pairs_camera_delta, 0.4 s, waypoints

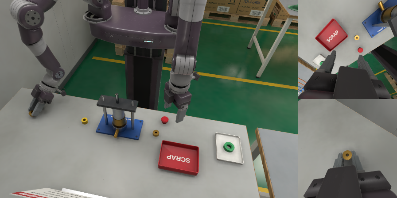R -548 59 959, -53 84 13, -71 -52 46, 28. L 94 49 769, -5 70 71, -48 -64 60, 70. Base. Camera 1596, 5 -70 -71

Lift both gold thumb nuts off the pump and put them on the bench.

R: position x=+0 y=+5 z=+6 grip=-10 | L: position x=+1 y=+0 z=+0
